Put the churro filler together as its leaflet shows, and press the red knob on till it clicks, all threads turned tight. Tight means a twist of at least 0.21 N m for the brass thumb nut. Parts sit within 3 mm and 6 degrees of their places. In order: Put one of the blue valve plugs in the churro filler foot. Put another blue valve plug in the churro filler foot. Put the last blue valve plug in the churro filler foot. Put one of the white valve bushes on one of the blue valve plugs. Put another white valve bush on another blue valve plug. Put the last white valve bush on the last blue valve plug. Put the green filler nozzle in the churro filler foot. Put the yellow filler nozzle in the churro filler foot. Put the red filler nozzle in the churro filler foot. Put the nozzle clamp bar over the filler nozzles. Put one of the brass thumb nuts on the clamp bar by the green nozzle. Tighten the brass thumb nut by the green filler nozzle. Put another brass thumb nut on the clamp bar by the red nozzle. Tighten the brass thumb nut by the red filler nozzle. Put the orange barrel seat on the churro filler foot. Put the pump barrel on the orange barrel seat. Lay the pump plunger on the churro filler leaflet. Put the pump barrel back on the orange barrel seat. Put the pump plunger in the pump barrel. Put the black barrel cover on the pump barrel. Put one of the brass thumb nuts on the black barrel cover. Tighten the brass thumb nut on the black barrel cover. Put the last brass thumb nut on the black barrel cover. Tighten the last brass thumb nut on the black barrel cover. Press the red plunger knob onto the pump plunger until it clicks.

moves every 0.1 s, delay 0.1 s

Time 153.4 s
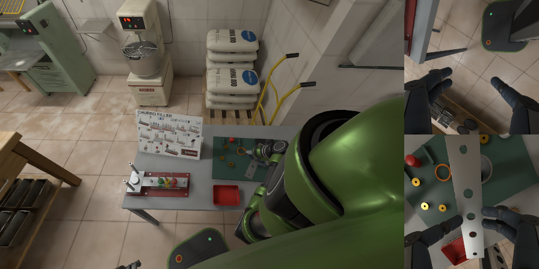C554 R577711357505599515587503451029t500478629i512523631m488523631e542656267 L440708232489596525538527411070t500544645i512457647m488457647e471628156 E472554

R475503505506466492500
R471503505506461491500
R469502505506459491500
R469502504506459491500
R470502504506459490500
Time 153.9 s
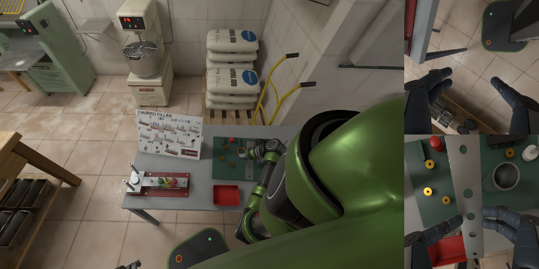C554 R569712359507597522599497484029t500478629i512523631m488523631e542656267 L440708232489596525538527411070t500544645i512457647m488457647e471628156 E472554

R470502503506459489500
R470501503505459489500
R470500502505459489500
R470500502505460488500
R470500502505460488500
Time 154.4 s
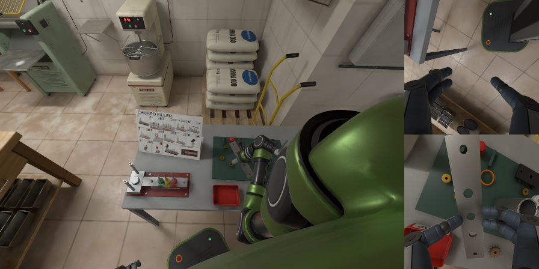C554 R556713361505594534588480543029t500478629i512523631m488523631e543656267 L440708232489596525538527411070t500544645i512457647m488457647e471628156 E472554

R469500501504460487500
R469499501504460487500
R469498500503460487500
R469497500504460487500
R469497500503460487500
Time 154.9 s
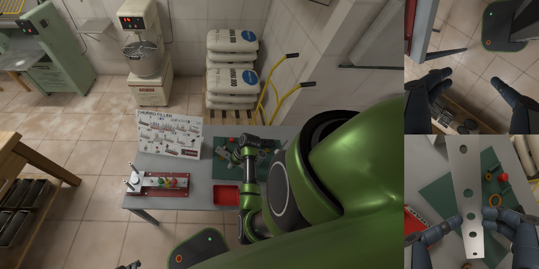C554 R545714362500591541549464579029t500478629i512523631m488523631e543656267 L440708232489596525538527411070t500544645i512457647m488457647e471628156 E472554

R469497499503460486500
R469497499503460486500
R468496498503460486500
R468495498503460486500
R468495497503460486500
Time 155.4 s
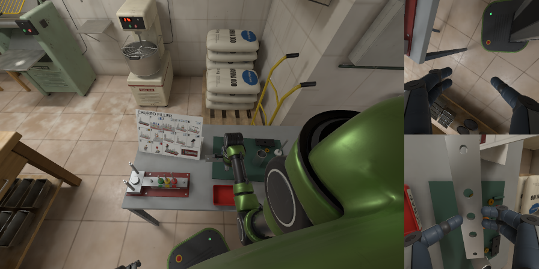C554 R532713362494590543493456590029t500478629i512523631m488523631e544656268 L440708232489596525538527411070t500544645i512457647m488457647e471628156 E472554

R468494496503460486500
R467494495502460486500
R467493495502460486500
R466492495502460486500
R466492494502460486500
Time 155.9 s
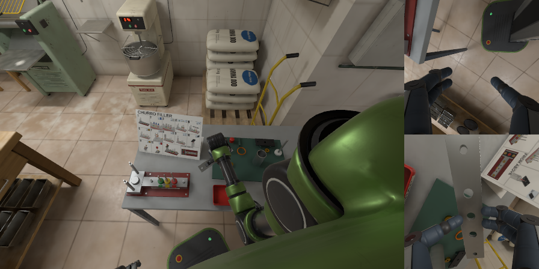C554 R519711361488590541440460570029t500478629i512523631m488523631e544656269 L440708232489596525538527411070t500544645i512457647m488457647e471628156 E472554

R466491493502460486500
R466490492501460486500
R465489492501460487500
R465488491501460487500
R464488490500460487500
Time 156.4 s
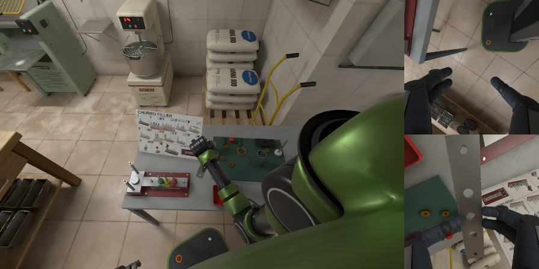C554 R506709359484592535407474526029t500478629i512523631m488523631e543656270 L440708232489596525538527411070t500544645i512457647m488457647e471628156 E472554

R463487489500459487500
R463486489500459488500
R462484488500459488500
R461483486499459489500t500512494i500488494
R460482485499459489500
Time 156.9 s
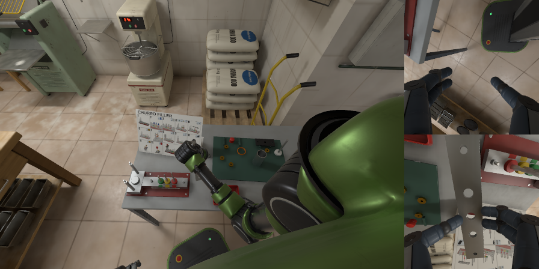C554 R491704355483595526404491472029t500478629i512523631m488523631e541656272 L440708232489596525538527411070t500544645i512457647m488457647e471628156 E472554

R459481483498459490500
R458480482498459490500
R456479480498459490500
R453479479498459490500
R450481477497459491500
